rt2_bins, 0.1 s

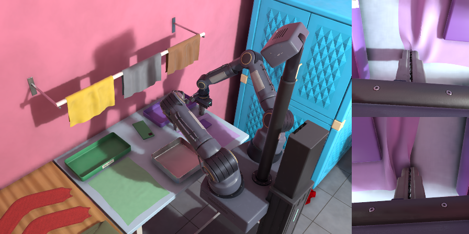R 563 -248 13, 0 0 -100, 100 2 0, 2. L 565 -42 13, 0 -1 -100, -100 -2 0, 1. Base. Camera -486 996 1351, 54 -53 -65, -69 -72 2

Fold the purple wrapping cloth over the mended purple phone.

0 126 128 131 128 126 128 250 127 128 130 128 127 128 255 128 128 128
